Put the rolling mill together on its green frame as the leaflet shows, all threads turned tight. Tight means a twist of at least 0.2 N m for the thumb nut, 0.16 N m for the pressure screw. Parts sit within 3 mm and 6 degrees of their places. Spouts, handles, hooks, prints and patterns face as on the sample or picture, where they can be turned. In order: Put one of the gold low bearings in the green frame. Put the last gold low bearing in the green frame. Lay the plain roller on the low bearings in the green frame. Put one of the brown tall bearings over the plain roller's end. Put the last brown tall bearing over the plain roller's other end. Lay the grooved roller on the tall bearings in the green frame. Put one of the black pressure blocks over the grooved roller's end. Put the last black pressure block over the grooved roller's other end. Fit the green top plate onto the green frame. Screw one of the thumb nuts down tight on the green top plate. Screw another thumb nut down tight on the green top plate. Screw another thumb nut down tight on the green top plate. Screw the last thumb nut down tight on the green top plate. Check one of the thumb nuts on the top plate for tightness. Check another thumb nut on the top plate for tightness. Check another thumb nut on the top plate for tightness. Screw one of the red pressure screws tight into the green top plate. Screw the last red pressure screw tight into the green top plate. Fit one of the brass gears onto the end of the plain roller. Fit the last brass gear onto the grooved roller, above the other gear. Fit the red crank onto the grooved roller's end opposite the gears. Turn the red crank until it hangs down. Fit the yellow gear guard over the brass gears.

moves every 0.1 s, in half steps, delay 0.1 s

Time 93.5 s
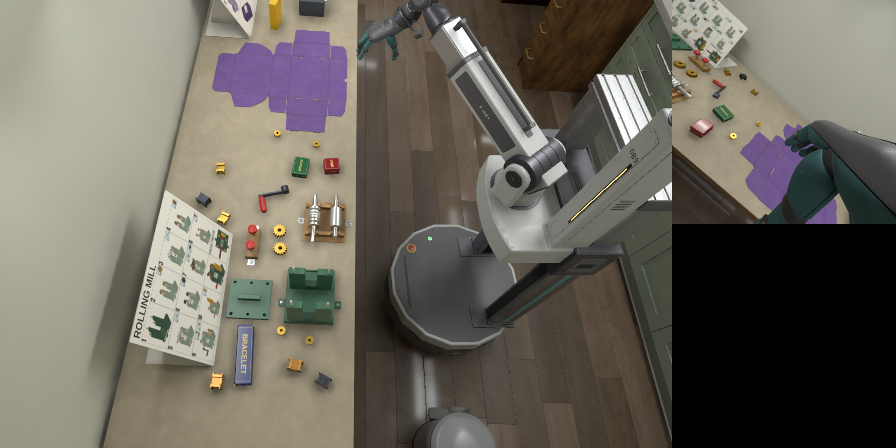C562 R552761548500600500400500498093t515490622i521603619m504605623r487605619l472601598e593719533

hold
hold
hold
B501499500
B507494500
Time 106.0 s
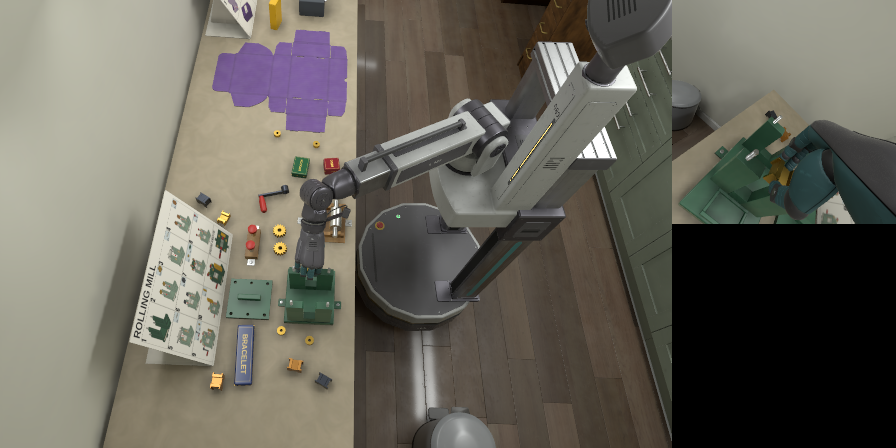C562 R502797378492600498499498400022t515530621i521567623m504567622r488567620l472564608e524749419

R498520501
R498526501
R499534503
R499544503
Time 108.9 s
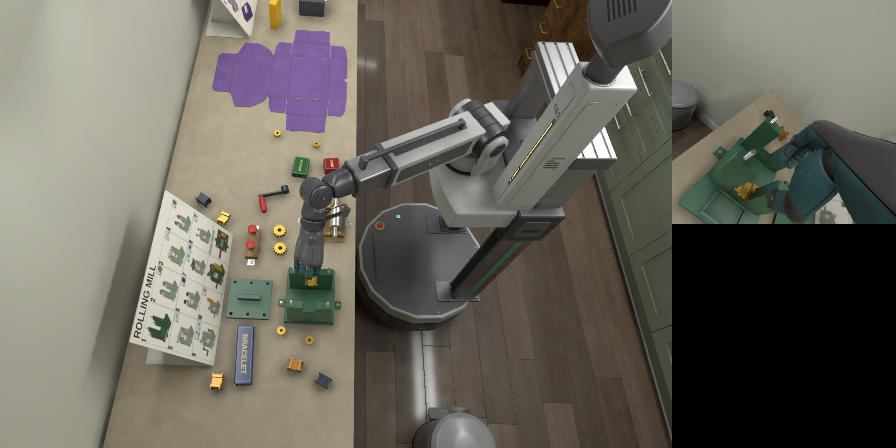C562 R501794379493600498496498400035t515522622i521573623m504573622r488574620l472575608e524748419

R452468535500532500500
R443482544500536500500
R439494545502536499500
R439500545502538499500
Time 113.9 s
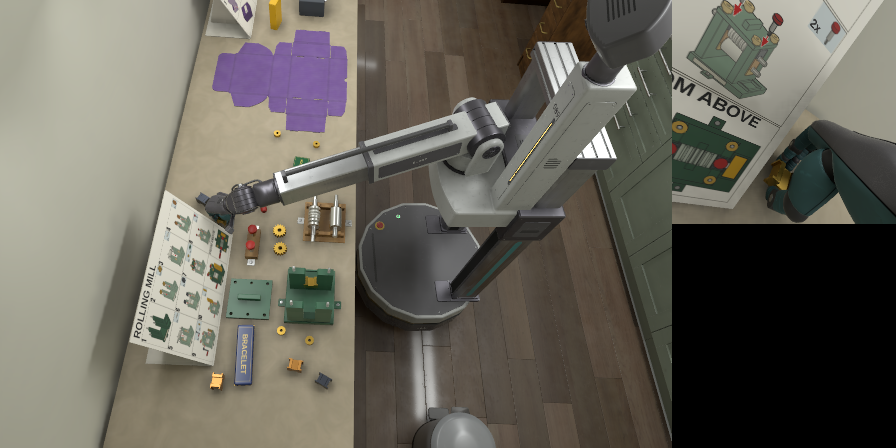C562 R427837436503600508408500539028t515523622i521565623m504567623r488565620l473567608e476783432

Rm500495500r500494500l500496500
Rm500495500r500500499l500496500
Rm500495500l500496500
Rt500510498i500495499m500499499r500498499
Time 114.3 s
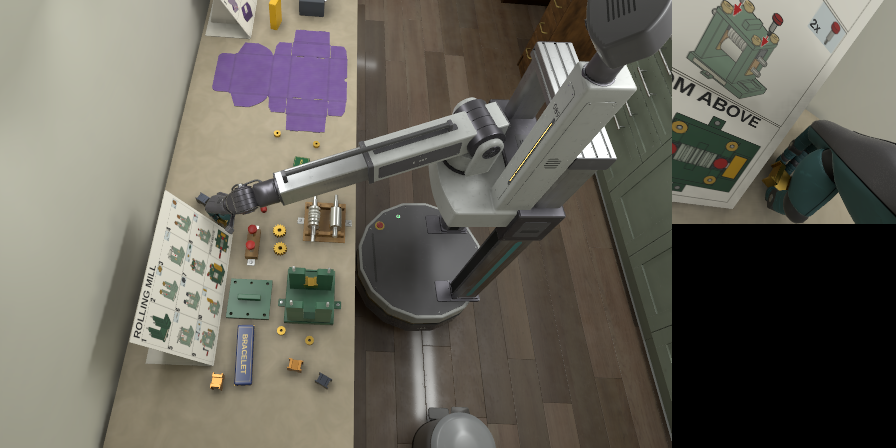C562 R427837436504600508408500539026t515522622i521564623m504561623r488560620l473562608e476783432

Rt501520495i500491498m500498498r500499500
Rt502527491i499487497m500495497r500498500
Rt502524492m501493497r500498499
R499498503i499485496m501491497r500497499l500499500
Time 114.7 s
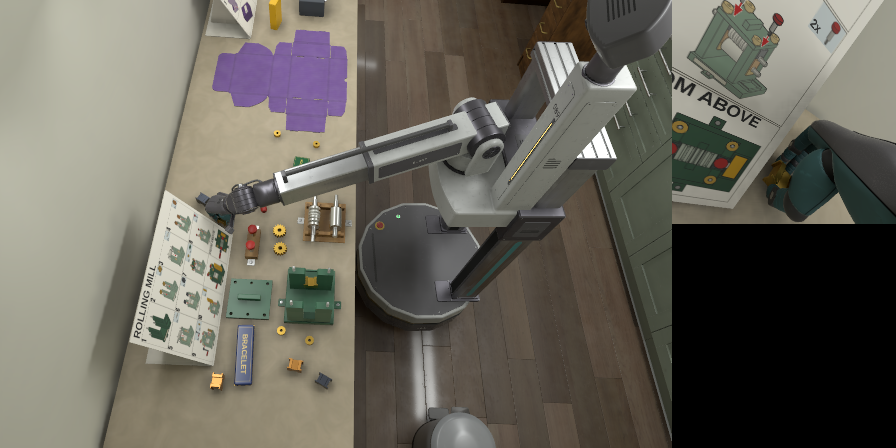C562 R427837436503600508408500539022t516525622i521563623m504562623r487560619l473559608e476783432

R501492502
R501482502m500492497
R501476502
R499474503
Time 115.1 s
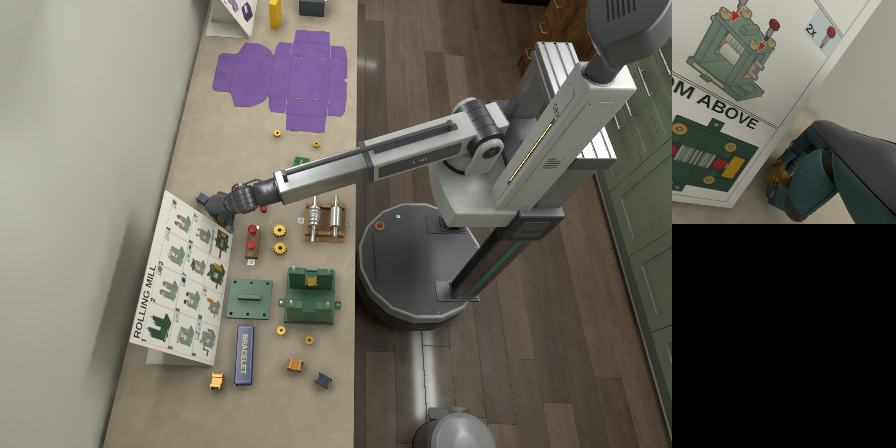C562 R427835436504600508408500539022t516525622i520563623m504561623r487559619l473558608e476782432

R499482503
hold
hold
hold
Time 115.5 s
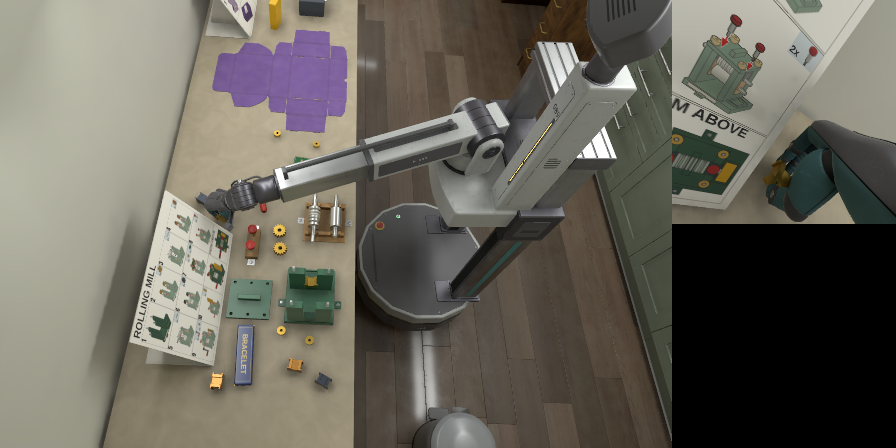C562 R427832436503600508408500539022t516525622i520563623m504561623r487559619l473558608e476779432

R500486500500496500500t500524492
R502470499500488500500
R506448494500478500500
R513434487500470500500
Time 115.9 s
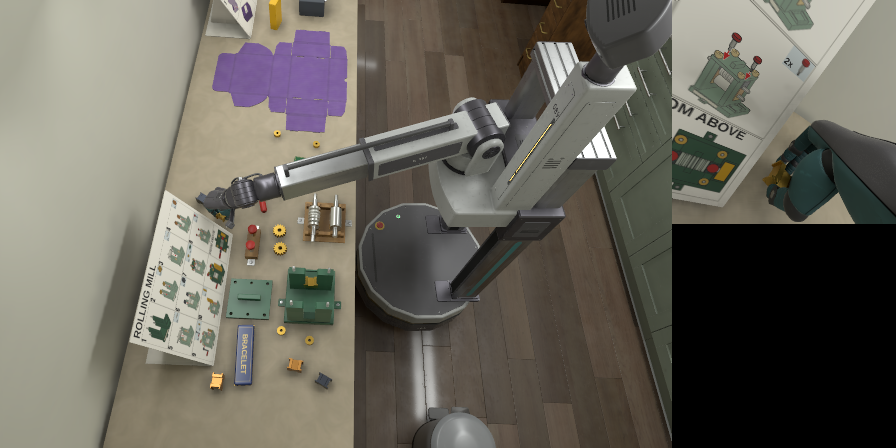C562 R427828436503600508406500533022t515525622i520563623m504561623r487559619l473558608e477776432

R521426480500466500500
R527426472500464500500
R534430463499464498500
R541438457499462498500
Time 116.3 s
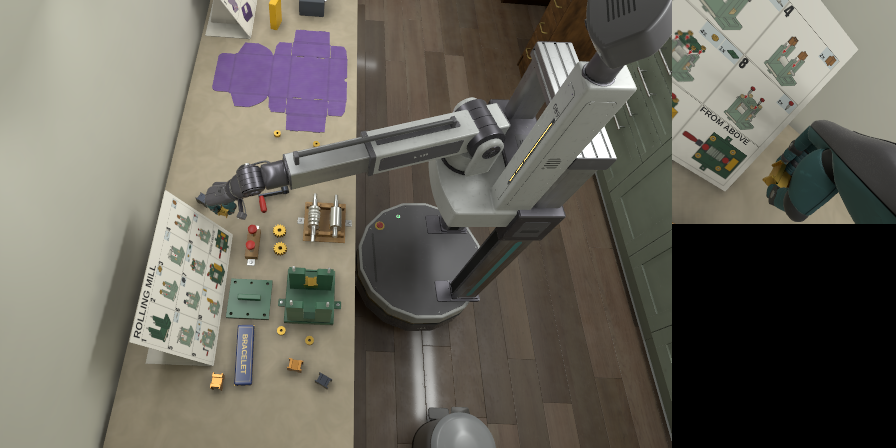C562 R432813431501600509400500509022t515525622i520563623m504561623r487559619l473558608e483764434

R546446453500462500500
R548452448498462501500
R551458445497464499500
R553462445499464498500
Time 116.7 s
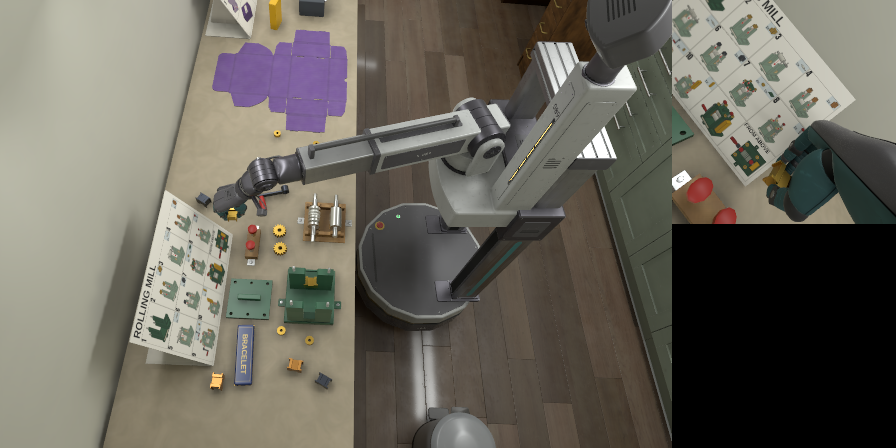C562 R442802420498600509402500481022t515525622i520563623m504561623r487559619l473558608e492754432

R555468442500462500500
R554472440500462500500
R554474440499462498500
R556478440499462498500
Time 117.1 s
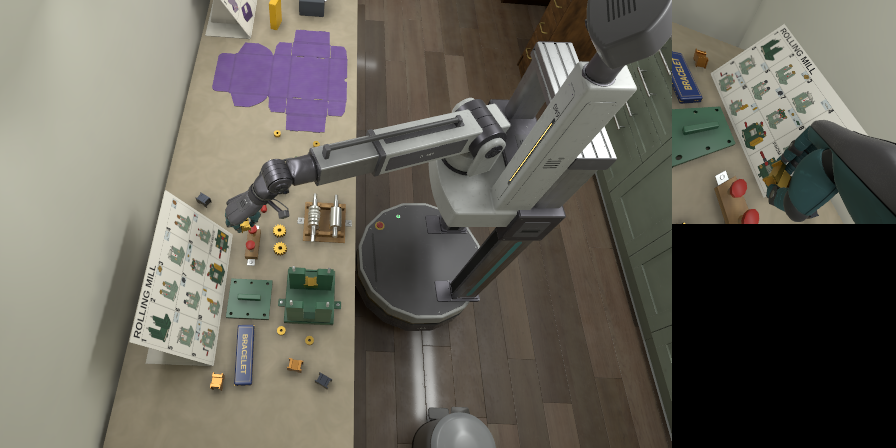C562 R453795407496599509411500455022t515525622i520563623m504561623r487559619l473558608e501748428

R558480439497464499500
R558482439497464499500
R556484440499462498500
R558486439499462498500
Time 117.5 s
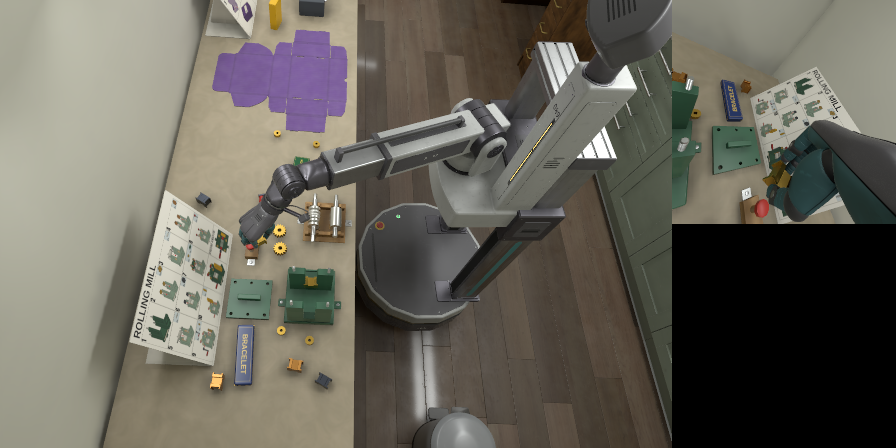C562 R465791393494600508426500433022t515525622i520563623m504561623r487559619l473558608e508744422

R558488439499462498500
R557490437499462498500
R557492437499464498500
R557494437499464498500
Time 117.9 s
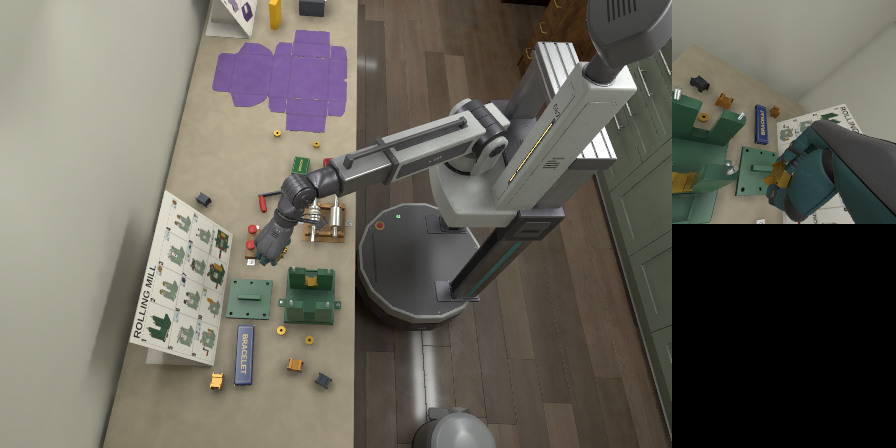C562 R478789379492600506448501415022t515525622i520563623m504561623r487559619l473558608e514742415

R557496437499462498500
R555496438499462498500
R557500437499462498500
R556506440499464498500
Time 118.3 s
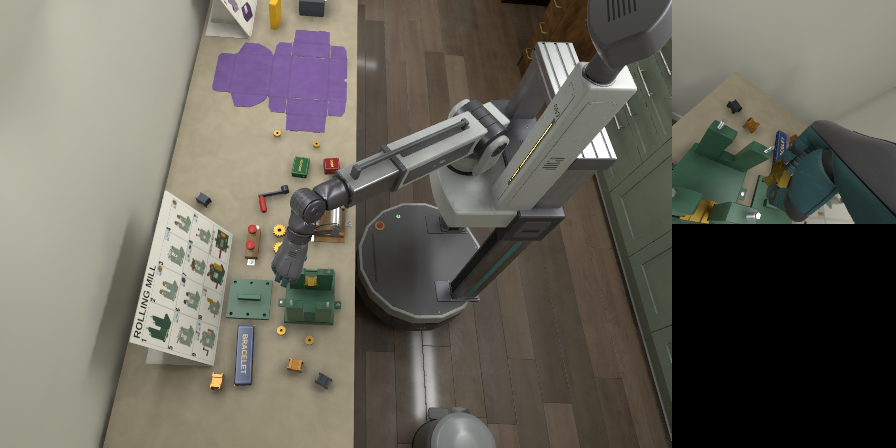C562 R490788366491600504473501404022t515525622i520563623m504561623r487559619l473558608e518741406

R553514443499464498500
R545520451499468498500
R531522467497476499500t499523492
R517520480497484499500
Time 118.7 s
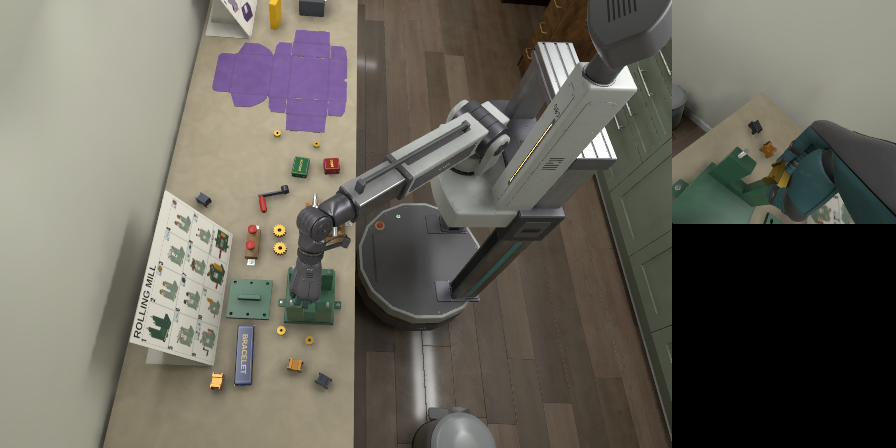C562 R500791354491600502497501400022t515525622i520563623m504561623r487559619l473558608e521743397

R506512494499492498500
hold
hold
R497498503500500500500
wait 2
